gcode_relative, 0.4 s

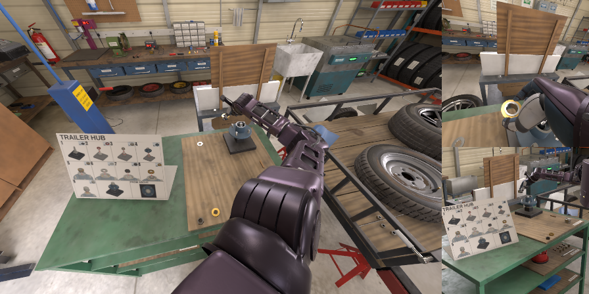R 415 -610 1077, 52 11 -84, 20 -98 0, 21, tips 13 15 105, 12 60 105, 5 38 53, -9 35 47, -18 35 42. Base. Head -57 47. Camera 93 -71 1514, 37 -57 -73, -84 -55 0

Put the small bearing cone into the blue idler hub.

G91 G1 X-52.8 Y-40.5 Z-25.2 A0.0 B0.2 C-1.7 S6.3
M100 (thumb) -0.9 0.5 0.0
